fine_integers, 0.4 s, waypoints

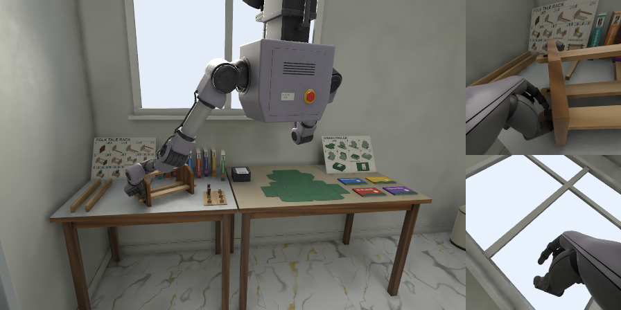R 578 -315 1440, 78 -12 -61, 63 11 77, 11, tips 15 28 124, 22 65 125, 5 43 74, -11 40 66, -27 38 59. L 519 505 847, 21 -38 -90, -81 -59 5, 12, tips 16 -28 125, 22 -67 126, 5 -44 67, -12 -41 60, -27 -39 54. Base. Camera -796 518 1438, 89 -36 -28, -37 -93 2
57770,-31475,143987,15943,16807,6492,1134,1482,2783,12407,2209,6516,12513,500,4319,7385,-1129,3985,6578,-2704,3756,5922,51857,50536,84699,25410,-12785,5363,1229,1554,-2802,12474,2220,-6660,12585,500,-4401,6737,-1155,-4143,6014,-2745,-3905,5399,0,0,0

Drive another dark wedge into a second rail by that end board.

57771,-31473,143984,15943,16807,6492,1201,1492,2821,12408,2199,6511,12514,500,4319,7394,-1139,3977,6578,-2739,3792,5954,51710,50851,85152,25410,-12786,5366,1238,1572,-2678,12472,2180,-6631,12581,500,-4309,7371,-1155,-3993,6506,-2734,-3766,5968,-2,-9,0
